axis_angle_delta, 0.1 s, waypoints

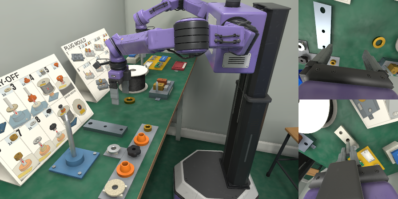R 467 -237 127, 0 0 -100, 72 -69 0, 15. L 515 244 105, 0 0 -100, -24 -97 0, 94. Base. Camera 340 1093 553, 6 -88 -48, -100 -6 -1

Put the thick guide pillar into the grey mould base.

right position: -0.9 0.9 0.6; rotation: 0.05 -0.76 -0.64 0.8; gripper: 0.0
left position: 0.0 0.0 0.0; rotation: 0.41 -0.83 0.39 0.4
base: 0.0 0.0 -0.1
